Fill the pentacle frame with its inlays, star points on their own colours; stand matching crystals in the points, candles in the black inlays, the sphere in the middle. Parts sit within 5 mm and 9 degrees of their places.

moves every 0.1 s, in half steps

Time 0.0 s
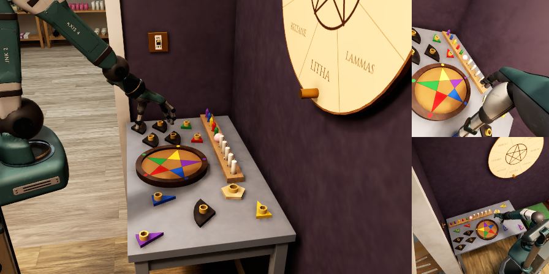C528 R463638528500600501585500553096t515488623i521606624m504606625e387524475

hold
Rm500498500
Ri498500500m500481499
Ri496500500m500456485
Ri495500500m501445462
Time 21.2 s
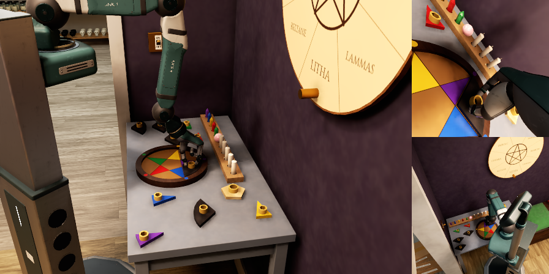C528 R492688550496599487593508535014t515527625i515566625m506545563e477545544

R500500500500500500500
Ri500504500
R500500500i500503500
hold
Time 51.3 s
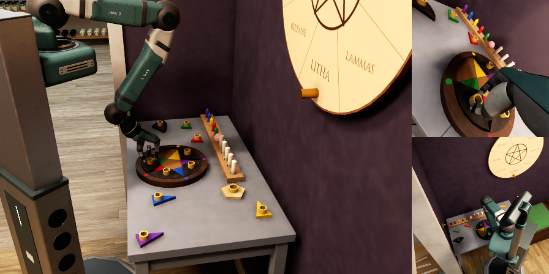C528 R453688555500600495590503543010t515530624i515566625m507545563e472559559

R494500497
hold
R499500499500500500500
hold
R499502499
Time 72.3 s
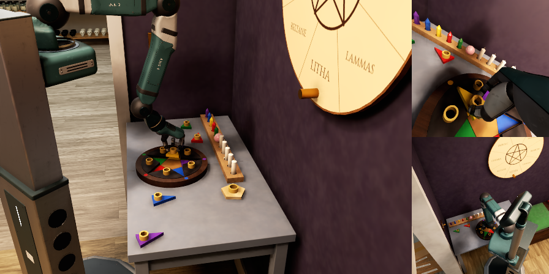C528 R475685569495598522599503510013t516527624i515563625m507545563e472549561

R500516503
R500516500
R500512500
R500508506
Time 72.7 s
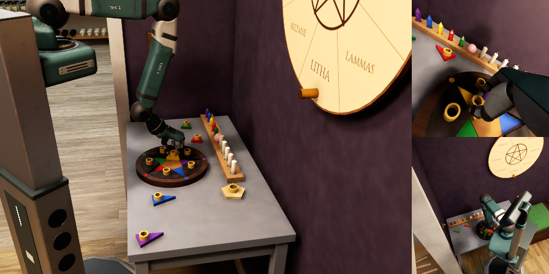C528 R475688569496598522599502511013t516527624i515563625m507545563e472552561

R501504513501498499500
R502500514503500500500
R502500514503500500500
Rt499509498
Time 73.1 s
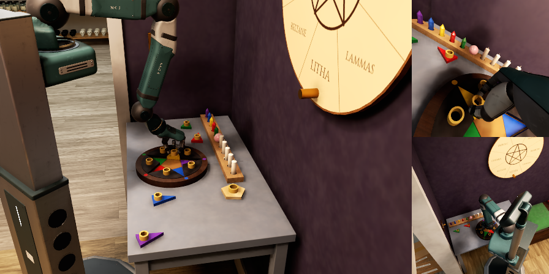C528 R475688572496597523599502512013t516526624i515563625m507545563e471552563

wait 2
Rt500504499i501496499
Rt501500500i500499500
Rt500498500i500502500
Rt500496500i500504500
hold
Rt500498500
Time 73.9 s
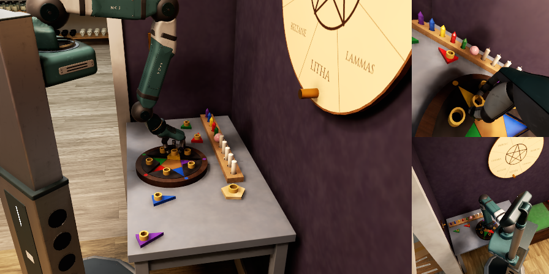C528 R475688572496597523599501512018t515523624i515567625m507545563e471553563

Rt500501500i500502500
Rt500501500i500502500
R500496503t500498500i500507500m500500502
R501480504497498500500i500508500m500499506
R504464507496492498500i500505500m500500506
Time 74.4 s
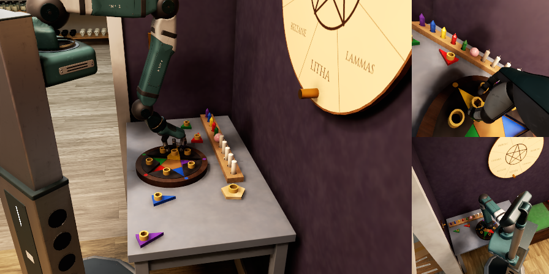C528 R475685573495597522599502513023t515522624i515574625m507544567e471550563

R514464530488474492500i500501500m500500506
R525472556481458488500i500499500m500500506
R531484569475448485500
R531494572472444482500i500499500
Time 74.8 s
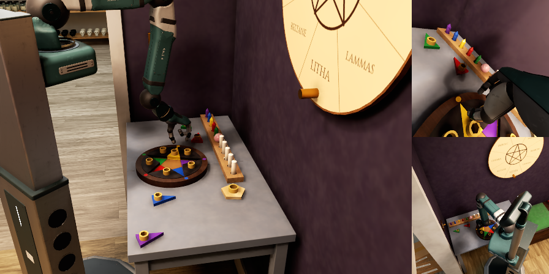C528 R481680584501600506589497545023t515521624i515574625m507544573e467542569

R531498572471442480500
R527500570473444479500
R527500570473444479500
R528500572473444479500
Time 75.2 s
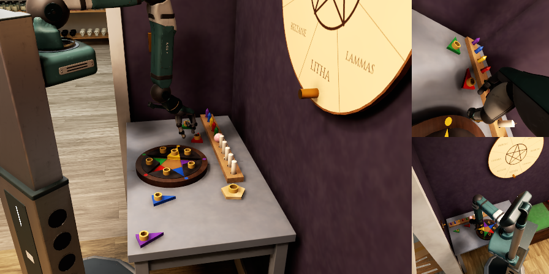C528 R488680598518598488562498578023t515521624i515573625m507544574e462541577

R529502576474446478500
R530504573477450478500
R522516556484462482500
R511524536489476488500
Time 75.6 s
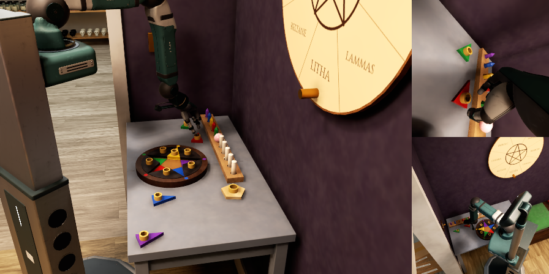C528 R495683611537591482534505594023t515521624i515573625m507544574e458544582

R504518516
hold
R499500501500500500500
hold
R500504500
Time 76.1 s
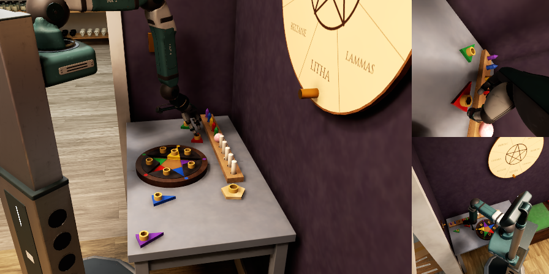C528 R495684613538591482531506595023t515521624i515573625m507544574e458546583

R500518500
R500532500
R499532501
R499526501t500504500i500496500
